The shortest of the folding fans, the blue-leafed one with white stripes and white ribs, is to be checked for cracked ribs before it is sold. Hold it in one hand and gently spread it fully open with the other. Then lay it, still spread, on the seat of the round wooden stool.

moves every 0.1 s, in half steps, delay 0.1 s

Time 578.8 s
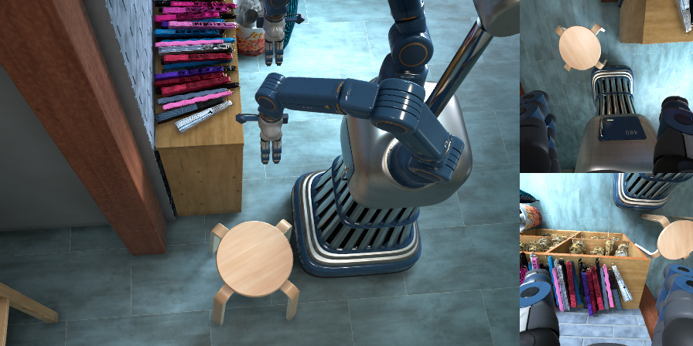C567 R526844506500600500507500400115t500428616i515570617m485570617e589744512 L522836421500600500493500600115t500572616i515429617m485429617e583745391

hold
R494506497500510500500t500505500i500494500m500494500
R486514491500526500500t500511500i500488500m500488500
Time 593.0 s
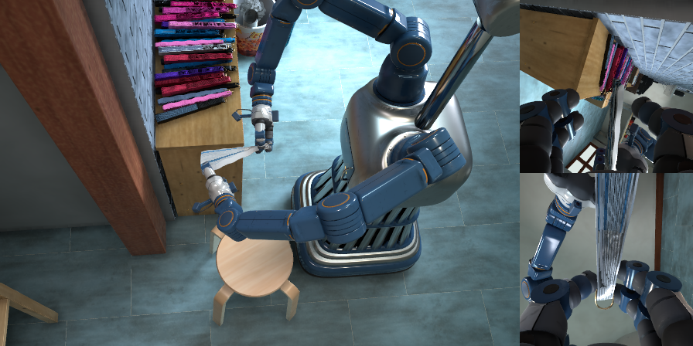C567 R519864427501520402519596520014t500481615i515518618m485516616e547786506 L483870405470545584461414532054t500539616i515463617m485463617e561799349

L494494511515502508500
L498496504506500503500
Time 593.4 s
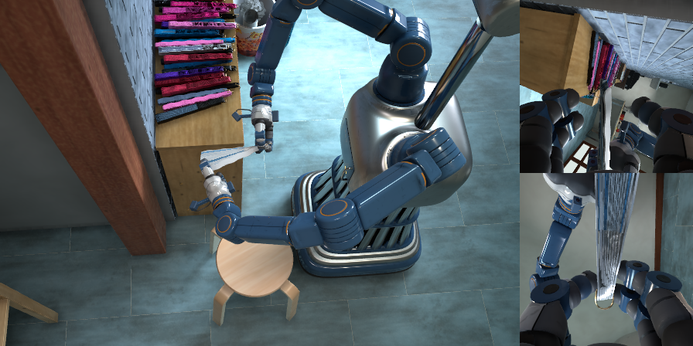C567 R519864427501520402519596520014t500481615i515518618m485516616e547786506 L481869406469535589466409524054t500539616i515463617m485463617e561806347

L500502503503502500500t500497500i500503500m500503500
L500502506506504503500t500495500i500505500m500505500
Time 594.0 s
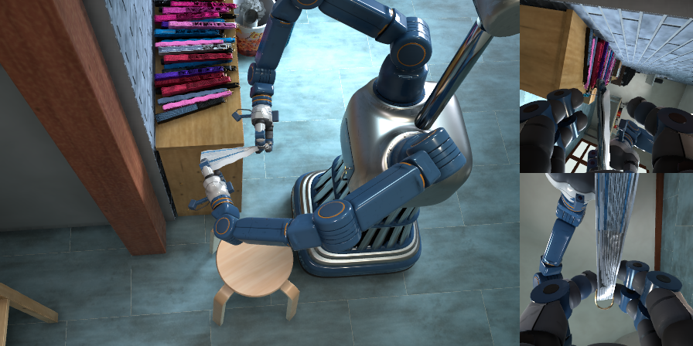C567 R519864427501520402519596520014t500481615i515518618m485516616e547786506 L481869408471530591469407520045t500534616i515467617m485467617e560809348

Lt500495500i500505500m500505500
Lt500495500i500505500m500505500
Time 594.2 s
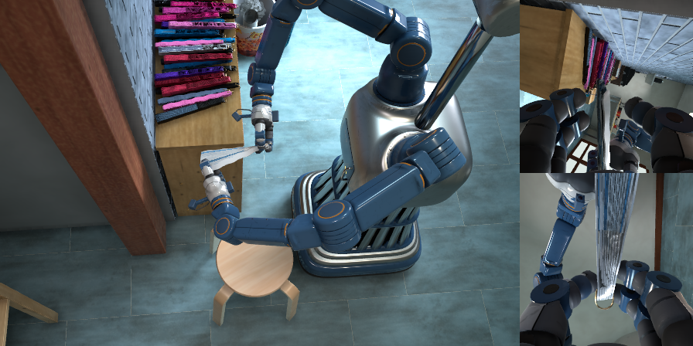C567 R519864427501520402519596520014t500481615i515518618m485516616e547786506 L481869408471529591469407520039t500531616i515469617m485469617e560810348

Lt500495500i500505500m500505500
Lt500495500i500505500m500505500
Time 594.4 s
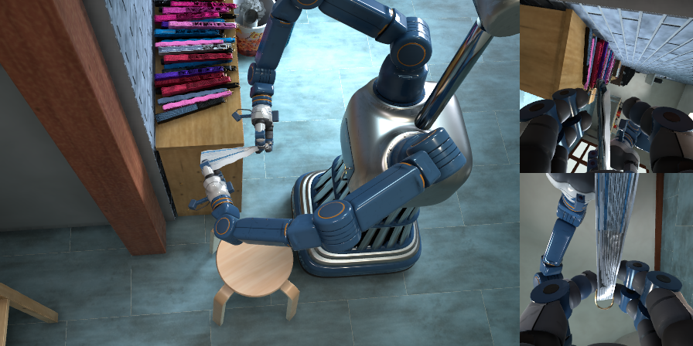C567 R519864427501520402519596520014t500481615i515518618m485516616e547786506 L481869408471529591469407520033t500528616i515473617m485473617e560810348

Lt500495500i500505500m500505500
Lt500495500i500505500m500505500
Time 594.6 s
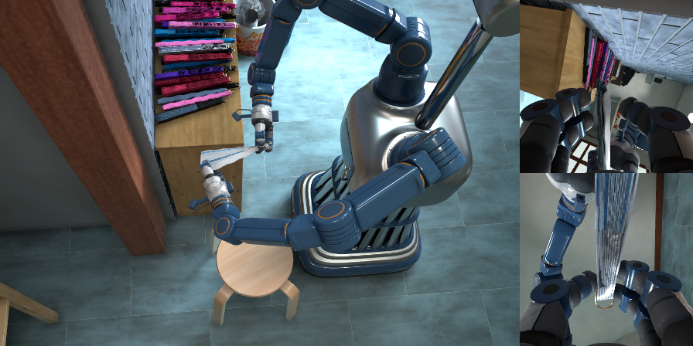C567 R519864427501520402519596520014t500481615i515518618m485516616e547786506 L481869408471529591469407520028t500525616i515475617m485475617e560810348

Lt500495500i500505500m500505500
Lt500495500i500505500m500505500
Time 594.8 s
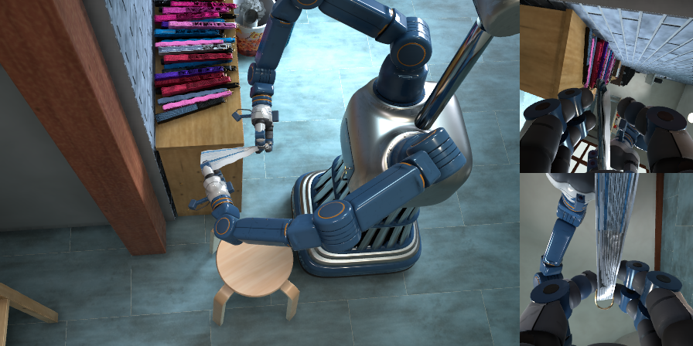C567 R519864427501520402519596520014t500481615i515518618m485516616e547786506 L481869408471529591469407520022t500523616i515478617m485478617e560810348

Lt500495500i500505500m500505500
Lt500495500i500505500m500505500
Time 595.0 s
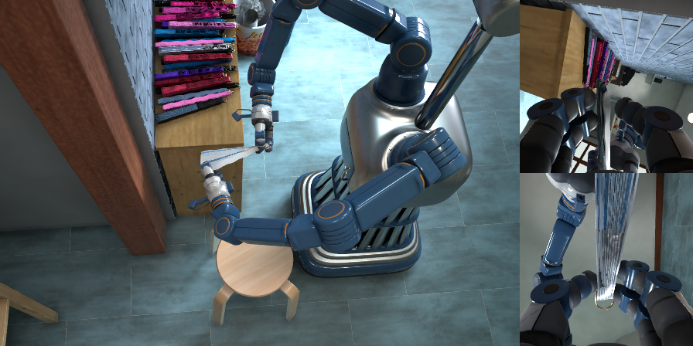C567 R519864427501520402519596520014t500481615i515518618m485516616e547786506 L481869408471529591469407520017t500520616i515480618m485480618e560810348

Lt500495500i500506500m500506500
Lt500495500i500506500m500506500
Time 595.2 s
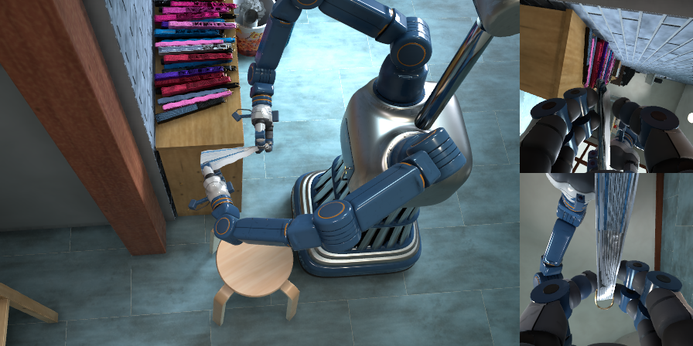C567 R519864427501520402519596520014t500481615i515518618m485516616e547786506 L481869408471529591469407520012t500517616i515483618m485483618e560810348

Lt500495500i500507503m500507503
Lt500499500i500507502m500504502
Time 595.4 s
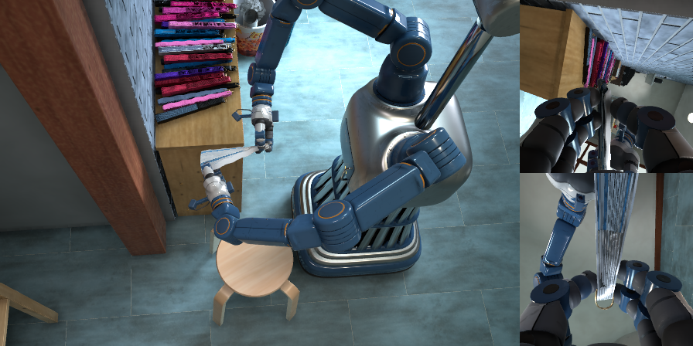C567 R519864427501520402519596520014t500481615i515518618m485516616e547786506 L481869408471529591469407520008t500515617i515485618m485485619e560810348

Lt500497498i500506499m500504497
Ri500481488m500488493 Lt500495496i500506493m500508492
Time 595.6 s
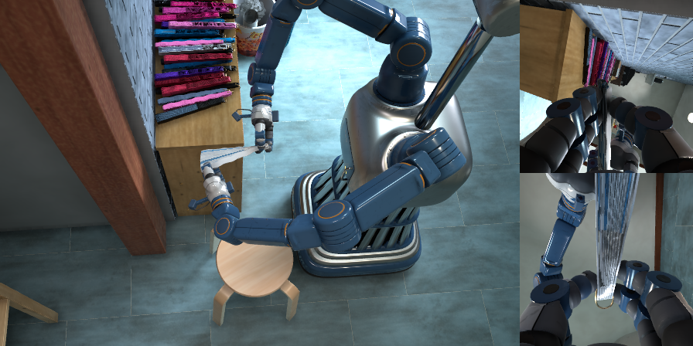C567 R519864427501520402519596520014t500481615i515518618m485516616e547786506 L481869408471529591469407520006t500514617i515487621m485485622e560810348

Lt500491494i500506492m500509490
R500498500500502500500 L500498497499498499500t500490494i500504494e503502494
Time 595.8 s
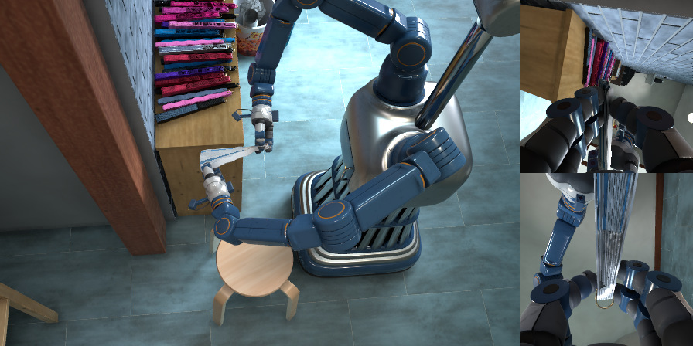C567 R519864427501520402519596520014t500481615i515518617m485516616e547786506 L481869408471529591469407520003t500514616i515490619m485487619e560810348

R497496500501504499500 L500498494500496497500i500502497m500508494
R497494500501506499500 L502500490499494496500i500501499
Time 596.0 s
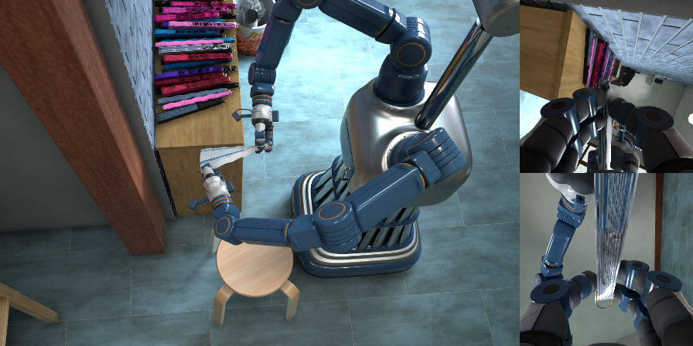C567 R519864427500520402520596520014t500481615i516518617m485516616e547786506 L481869407470530591468407520001t500513615i515491616m485488617e560810347

R496494498501508499500 L502500490499494496500
R494494500501512499500 L500500489497492494500t500493496i500501500m500507496
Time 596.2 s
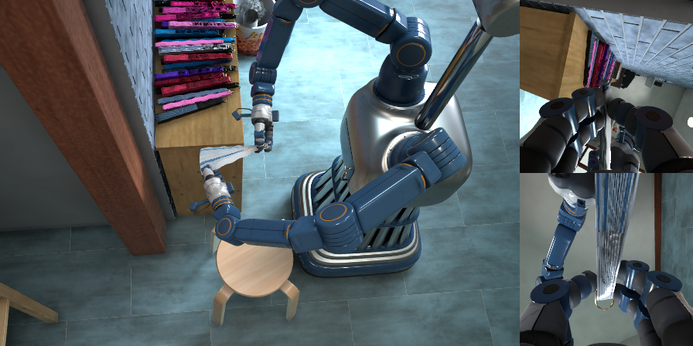C567 R518863427497521402521596520014t500481615i516518617m485516616e548785507 L481869406468531590466408520001t500512615i515490616m485488617e561809346

R493494501501514499500 L501500486499490493500t500497498i500498501m500505497
R492492500503516497500 L502500482498488491500
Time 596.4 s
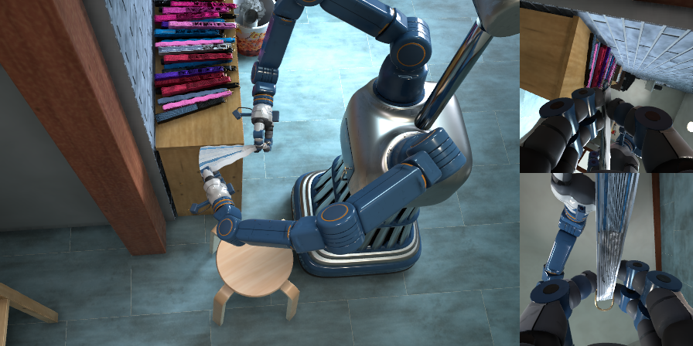C567 R518863427494521403522595520014t500481615i516518617m485516616e548784507 L481869405467532589465409520000t500512615i515490616m485488617e562808346

R490490501503518497500 L502500479498484491500
R489488500504520496500 L504498478499482493500t500496498i500504498
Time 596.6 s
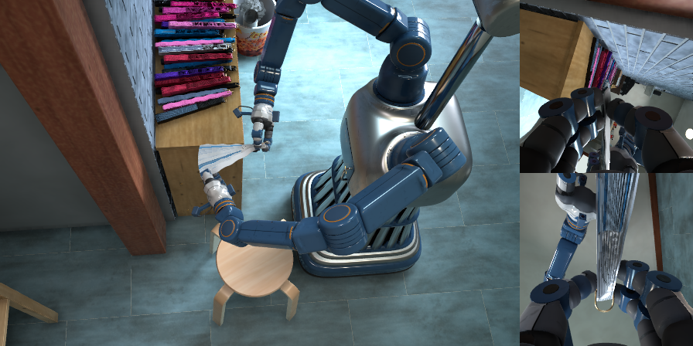C567 R517862427489523403525595519014t500480615i516518617m485515616e549782508 L481869404464534587461410519000t500512615i515489617m485489616e563807344

R487488501504524496500 L507496475500480492500m500505498
R486486499507528496500 L507496472500476492500t500495497i500505497m499505497
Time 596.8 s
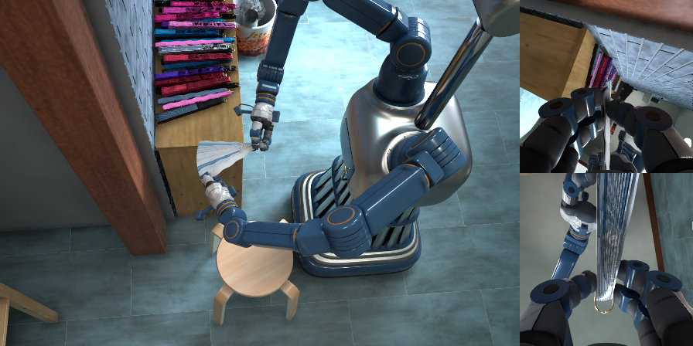C567 R515860427481525405529594519014t500480615i516518617m485515616e550781509 L481869401458535583456411516000t500511614i515489617m485489616e565805342

R483484499509530495500t500518489m499489495 L507494472500474492500m499506497
R485484498509530495500 L508492471500474492500t500494496
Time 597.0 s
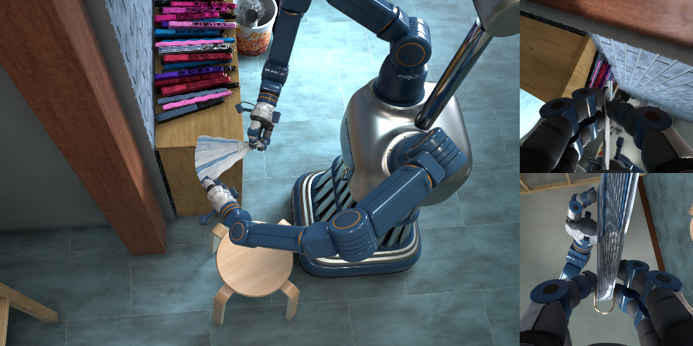C567 R514859427471528408533593518014t500480616i516518617m486515616e551778509 L482869397451537579452413511000t500511614i515490616m485489616e567803340

R483484499509530495500 L511492471499474493500i500504497
R483486499510530493500 L513490472497474494500t500493496
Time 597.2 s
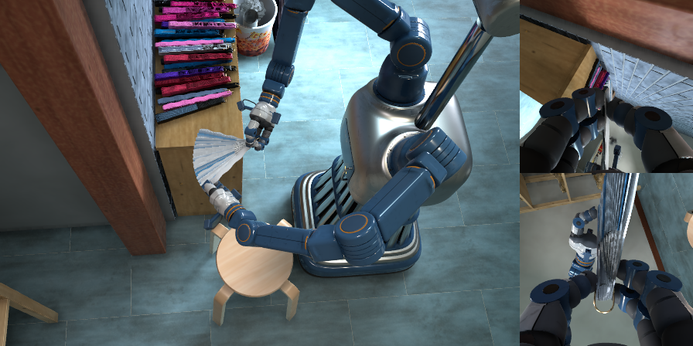C567 R512858427464531412536592517014t500480616i516518617m486515616e553775508 L482868395447538575449414507000t500511614i515490616m485489616e571801337

R483484499512530492500 L511488474497474494500
R483484499513530493500t500519488i498482489 L514486477496474493500
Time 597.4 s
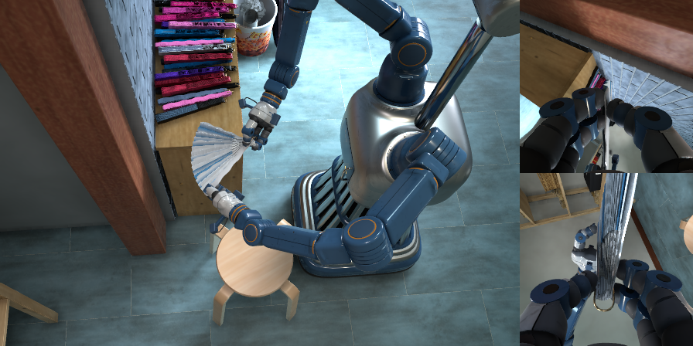C567 R510856427456535417540590517014t500480616i516517617m486515616e555771506 L483867392440540569447415503000t500511614i515490616m485490616e575799334

R483484499513530493500 L514484477495474491500
R483484496513530493500 L515482478493476490500
